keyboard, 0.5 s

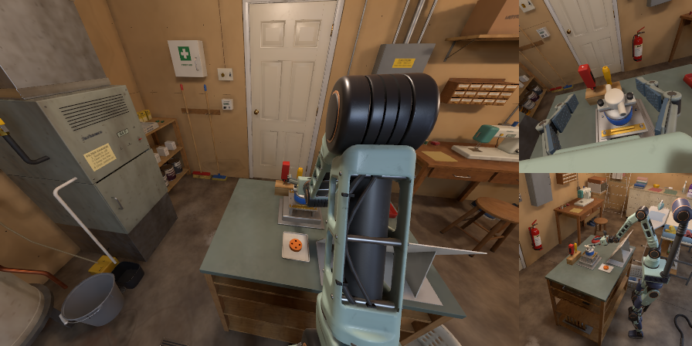R 211 472 649, 12 41 90, 99 0 -13, 124. Base. Camera 741, 0 56 83, 100 0 0

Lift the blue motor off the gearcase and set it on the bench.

B -2 -8 -0.3
